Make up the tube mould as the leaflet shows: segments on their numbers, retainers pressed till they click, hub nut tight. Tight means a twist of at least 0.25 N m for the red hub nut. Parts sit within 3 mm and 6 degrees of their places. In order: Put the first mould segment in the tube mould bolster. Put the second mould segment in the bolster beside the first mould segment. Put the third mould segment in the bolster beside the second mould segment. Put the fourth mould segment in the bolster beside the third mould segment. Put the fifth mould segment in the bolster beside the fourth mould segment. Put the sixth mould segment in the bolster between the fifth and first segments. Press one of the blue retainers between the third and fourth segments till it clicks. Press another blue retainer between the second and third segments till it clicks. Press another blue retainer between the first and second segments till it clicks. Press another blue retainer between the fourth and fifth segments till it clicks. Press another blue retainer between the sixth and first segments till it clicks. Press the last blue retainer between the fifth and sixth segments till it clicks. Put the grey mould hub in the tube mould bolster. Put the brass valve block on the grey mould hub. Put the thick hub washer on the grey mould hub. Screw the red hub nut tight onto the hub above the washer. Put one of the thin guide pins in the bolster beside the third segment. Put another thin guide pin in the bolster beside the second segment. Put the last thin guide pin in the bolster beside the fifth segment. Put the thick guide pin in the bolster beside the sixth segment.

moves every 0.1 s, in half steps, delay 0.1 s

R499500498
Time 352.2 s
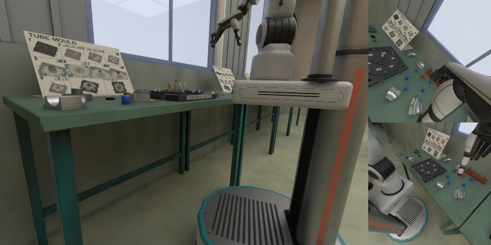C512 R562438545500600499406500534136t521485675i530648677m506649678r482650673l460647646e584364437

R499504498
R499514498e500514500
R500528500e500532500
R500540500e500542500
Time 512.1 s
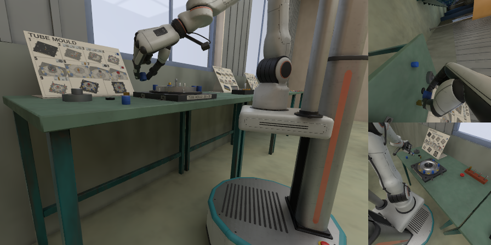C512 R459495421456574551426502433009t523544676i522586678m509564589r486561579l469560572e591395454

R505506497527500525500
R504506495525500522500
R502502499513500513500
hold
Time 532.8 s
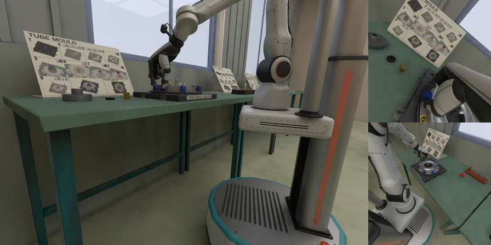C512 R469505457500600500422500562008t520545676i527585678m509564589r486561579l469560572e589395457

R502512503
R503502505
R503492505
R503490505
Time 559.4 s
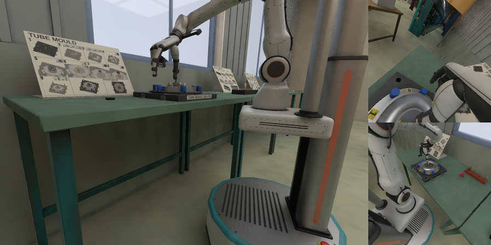C512 R472492461498600496433496426069t522503677i522626678m509562606r486557594l469555584e588395463

R387518434501492502500t500511500i500488498
R389522438502494503500t500510500i500488489
R391526439502494503500t500509495i501487481
R392532438502492503500t500510488i502490482
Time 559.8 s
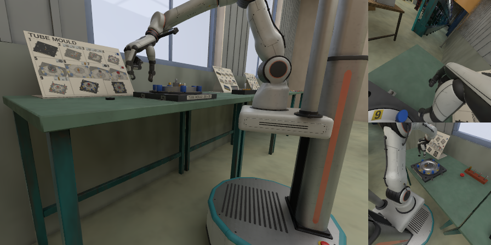C512 R447497447501600498438499422045t522518677i522607671m509562606r486557594l469555584e565402464

R396544440502492503500t501509483i501497491
R408554447501494504500t500504490i500499497
R432562461t501505489i500500499
R458560478499498506500t499502499i500499500m500500499r500500499
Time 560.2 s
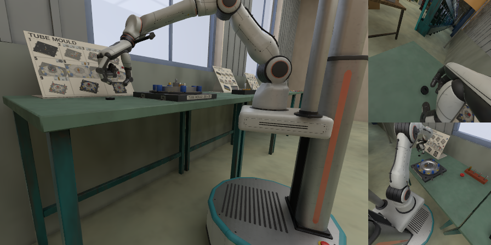C512 R426508435503600500442502419031t522529661i523601657m509562606r486557594l469555584e542416462

R482536491t500506498i501495498m500500496r500501497l501501498
Rt500501499i500499500m499500500r499500500l501500500
Rt501503498i501497499m500500499r500500499l501500499
Rt501499497i500503501m500500502r500500502l500499501
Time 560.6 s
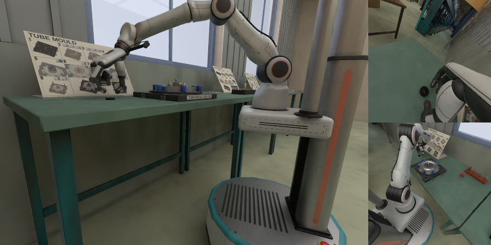C512 R422515433501600500443501418025t523534657i524598656m509561604r486557593l470556584e536422460

R501498502500500500500r500500501l500500501
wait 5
R503496501
hold
hold
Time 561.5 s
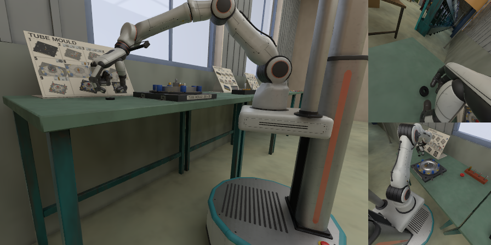C512 R422515433501600500443501418027t523533655i524600656m509562605r486557594l470556585e536421461

hold
R505510489
R504522478500502500500
R504528481
R503526491
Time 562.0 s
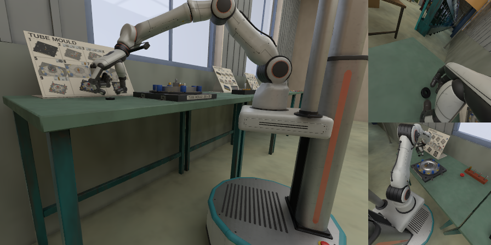C512 R423517430501600500442501418027t523533655i524600656m509562605r486557594l470556585e536422460

R503522498
R502516499
R501510502
Ri499501501
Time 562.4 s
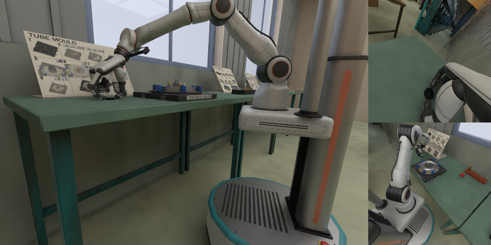C512 R423522429501600500442500419026t523533654i524599655m509562605r486557594l470556585e535423459

hold
R504508502i499502502
Rt501505501i500499502
Rt501507501i500497502
Ri500496501
Ri500496501
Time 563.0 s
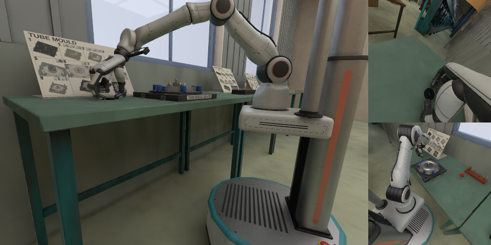C512 R422522428501600500442500419022t524537655i524598656m509562605r486557594l470556585e535423459

Rt500502500i500496501
Ri500496501
Rt500497500i500501501
Rt500503498i500496499m500500498r500500498l501500498
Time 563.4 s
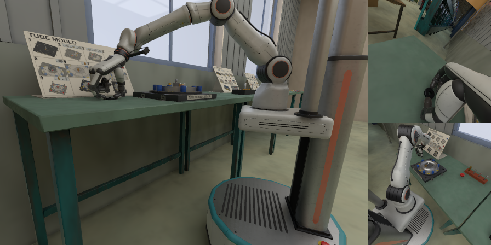C512 R422522428501600500442500419017t524540655i524594656m509562605r486557594l470556585e535423459

Rt501510496i502490496m500499495r500500496l501500496
Rt501515495i502486495r500500496
Ri502488496m500500495r500500496l501501496
Rt502514496i502487496m500500495r500500496l501501496
